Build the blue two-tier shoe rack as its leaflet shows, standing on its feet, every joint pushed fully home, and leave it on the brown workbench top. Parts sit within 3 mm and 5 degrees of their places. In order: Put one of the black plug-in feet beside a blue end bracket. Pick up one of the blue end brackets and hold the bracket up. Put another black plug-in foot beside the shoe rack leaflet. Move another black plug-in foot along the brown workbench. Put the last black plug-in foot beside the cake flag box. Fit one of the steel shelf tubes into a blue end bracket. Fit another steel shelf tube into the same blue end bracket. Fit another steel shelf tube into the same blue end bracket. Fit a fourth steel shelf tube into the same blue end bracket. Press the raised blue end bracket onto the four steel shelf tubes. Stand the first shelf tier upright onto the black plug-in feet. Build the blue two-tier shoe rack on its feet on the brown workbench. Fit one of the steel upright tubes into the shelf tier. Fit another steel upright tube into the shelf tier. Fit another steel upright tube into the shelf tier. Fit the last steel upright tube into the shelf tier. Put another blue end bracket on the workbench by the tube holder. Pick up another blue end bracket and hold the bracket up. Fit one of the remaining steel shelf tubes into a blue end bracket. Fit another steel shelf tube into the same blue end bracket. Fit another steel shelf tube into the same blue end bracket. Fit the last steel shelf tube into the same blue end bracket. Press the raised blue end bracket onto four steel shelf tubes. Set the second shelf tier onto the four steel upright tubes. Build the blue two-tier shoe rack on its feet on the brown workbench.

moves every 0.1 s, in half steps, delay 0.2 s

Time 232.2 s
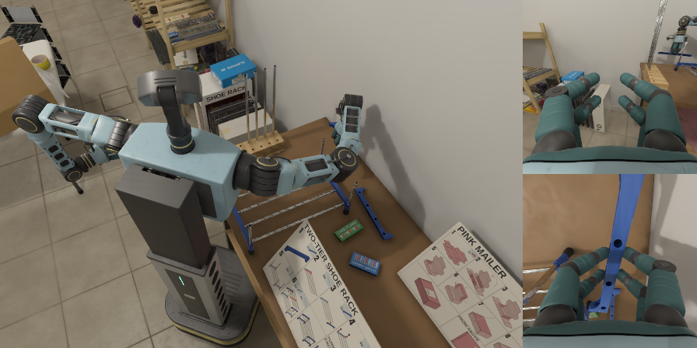C554 R581791501500600500596499529013t519493630i519522631m481516631r481486631e561735427 L358778492576499566566501424026t519521631i519479631m481479631r481521631e322702453

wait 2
R500498498 L500498498
R500490498e498498504 L500490498e500492500
R500476498e498482504 L500476498e500476500
R500458498e498464502 L500458498e500458500
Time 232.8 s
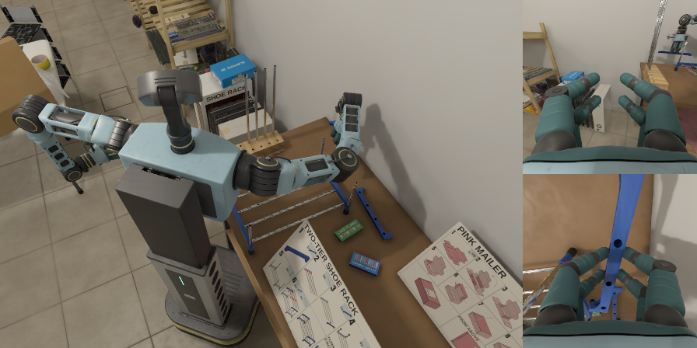C554 R581790501500600500596500528013t519493630i519522631m481516631r481486631e561735427 L358777492576499566566501425026t519521631i519479631m481479631r481521631e322702453

R500440498e500448502 L500440498e500442496
R500434498e500442502 L500434498e500436496
R500434498e500440502 L500436498e500436498
R500436498e500440502 L498436498e500438498
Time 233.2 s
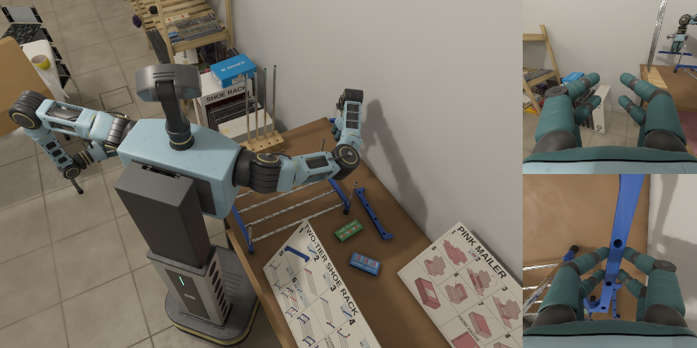C554 R581784501500600500596500528013t519493630i519522631m481516631r481486631e561728427 L358771492575499566566501425026t519521631i519479631m481479631r481521631e322694452

R498442498e500442502 L498442498e500442500
R498444498e500444502 L500444498e500444500
R500448498e498446502 L500448498e500450504
R500460498e498452502 L500460498e499460506
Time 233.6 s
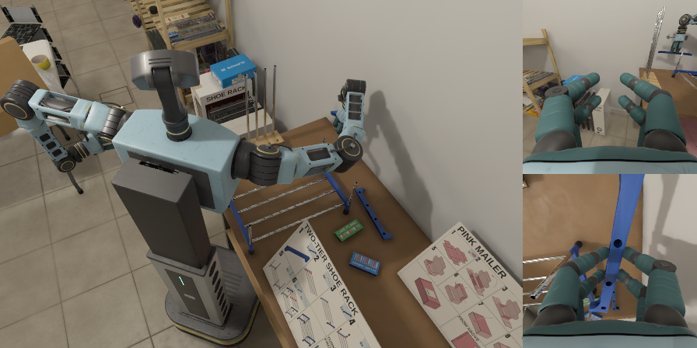C554 R581772501500600500596500528013t519493630i519522631m481516631r481486631e561719427 L358759492576499566566501424026t519521631i519479631m481479631r481521631e322684452

R500476498 L500476498
hold
L500496498
hold
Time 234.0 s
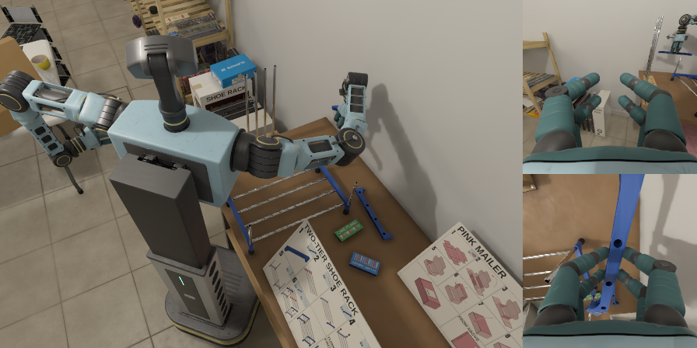C554 R581768501500600500596500528013t519493630i519522631m481516631r481486631e561713427 L358755492576499566566501424026t519521631i519479631m481479631r481521631e322679453

hold
R498496496
R489488495500506500500
R477480493500514500500
R451468490500526500500
